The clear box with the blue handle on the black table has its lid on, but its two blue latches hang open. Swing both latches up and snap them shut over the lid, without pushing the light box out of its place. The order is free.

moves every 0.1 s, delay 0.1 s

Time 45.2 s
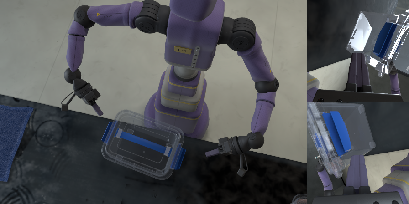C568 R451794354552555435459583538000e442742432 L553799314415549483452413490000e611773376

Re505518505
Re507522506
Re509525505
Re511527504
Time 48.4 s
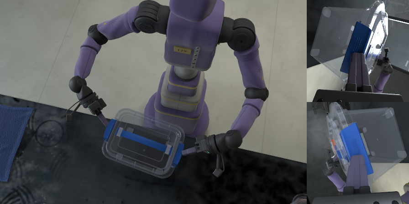C568 R459786340555546430471589535000e450763428 L529786313412546485455411493000e600773368

hold
L493501504
R507501499 L495501504
R500500502 L501500502
R493498505500499500540 L509499499501501500540
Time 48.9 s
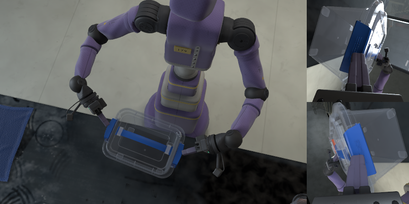C568 R459786340555545430471589535000e450763428 L529786313412546486455411493000e600773368

R487492508503500503540 L519495498501500498540
R487485510507500505540 L525489500501500495540
R489478511509500507540 L528484503501500493540
R490473512510500508538 L530481504501500492540
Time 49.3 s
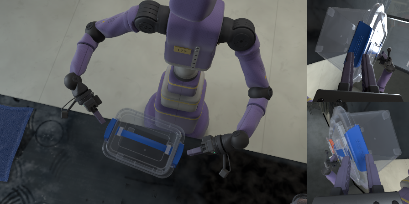C568 R454781343553553434467585541037e446755429 L538783313415551487450414492026e606768368

R491474511509500508500 L528480504501500492535
R493477509508500507500 L523482503501501493500
R495482508506500505500 L518487503501501495500
R497487506504500503500 L513491502501500496500
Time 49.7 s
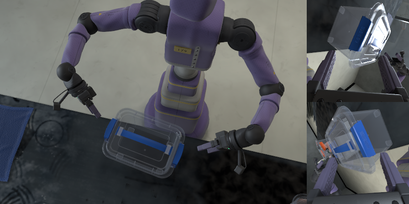C568 R450771347546567442458574552068e442744429 L549775314421560488441420491068e613762367

R499493504502500502500 L507494502
hold
hold
hold
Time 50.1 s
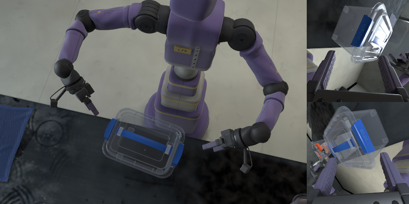C568 R449768348545570444456572554068e441743429 L551773314423562488439422490068e614761367

hold
hold
R502499504
hold
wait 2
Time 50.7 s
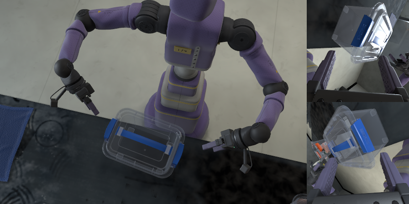C568 R449768348545570444456572554068e441743429 L551773314423562488439422490068e614761367

hold
hold
hold
hold
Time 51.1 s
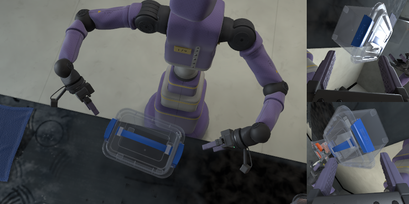C568 R449768348545570444456572554068e441743429 L551773314423562488439422490068e614761367

hold
hold
hold
hold
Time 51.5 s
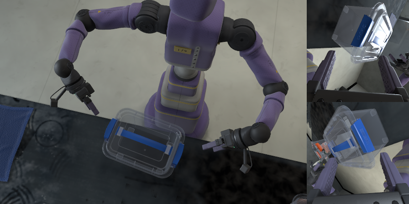C568 R449768348545570444456572554068e441743429 L551773314423562488439422490068e614761367

done
